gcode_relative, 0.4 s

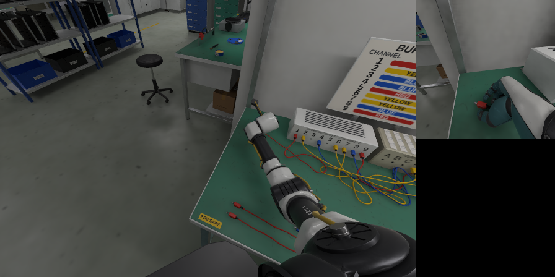R 600 -557 835, 57 13 -81, 23 -97 0, 14, tips 15 27 125, 15 67 126, 6 44 75, -10 40 66, -21 39 59. Base. Head -25 44. Camera 88 -40 1435, 62 -30 -73, -42 -91 2

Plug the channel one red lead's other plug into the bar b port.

G91 G1 X-0.5 Y0.0 Z-0.9 A0.0 B0.0 C0.0 S3.9
M100 (thumb) 0.0 8.2 -2.1
M100 (index) 0.7 -7.9 -2.0
M100 (middle) 0.0 0.0 -1.9
M100 (ring) 0.0 0.0 -1.1
M100 (little) -0.1 0.5 -1.0
